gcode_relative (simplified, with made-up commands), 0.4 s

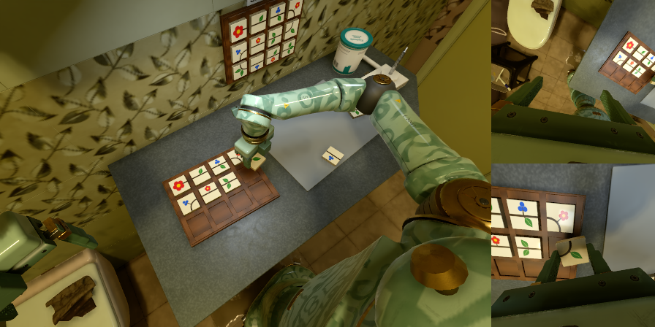R 471 -211 64, 1 -1 -100, 1 -100 1, 51. L 464 238 320, 0 0 -100, 0 -100 0, 110. Base. Camera 244 69 682, 33 -35 -88, -74 -67 -1

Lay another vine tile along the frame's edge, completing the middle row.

T1 G91 G1 X-6.0 Y29.7 Z-10.3 A0.3 B0.0 C-15.1 S47.8
